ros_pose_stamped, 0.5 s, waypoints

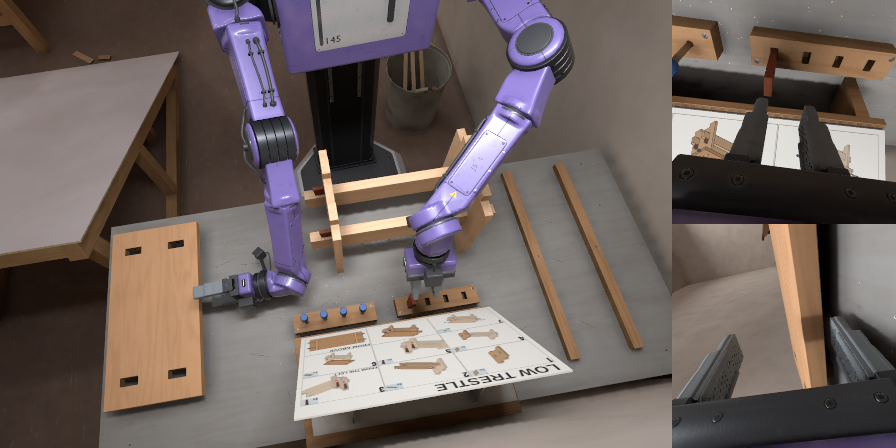R 531 -461 66, -4 -99 -13, 0 13 -99, 88. L 641 27 146, 35 -4 -94, 12 99 1, 33. Base. Camera 819 -171 1031, -39 4 -92, 20 98 -4
right_pose: {position: {x: 0.5305, y: -0.4613, z: 0.0663}, orientation: {x: -0.014, y: -0.750, z: 0.661, w: 0.013}}
right_gripper: {position: 0.0879}
left_pose: {position: {x: 0.6407, y: 0.0271, z: 0.1460}, orientation: {x: 0.058, y: 0.982, z: -0.008, w: 0.178}}
left_gripper: {position: 0.0328}
base: {forward: 0.0000, left: 0.0000, turn_left: 0.000}

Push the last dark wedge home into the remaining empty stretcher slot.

right_pose: {position: {x: 0.5302, y: -0.4612, z: 0.0665}, orientation: {x: -0.015, y: -0.751, z: 0.660, w: 0.013}}
left_pose: {position: {x: 0.6380, y: 0.0079, z: 0.1282}, orientation: {x: 0.020, y: 0.982, z: -0.003, w: 0.190}}
base: {forward: -0.0002, left: 0.0000, turn_left: 0.000}
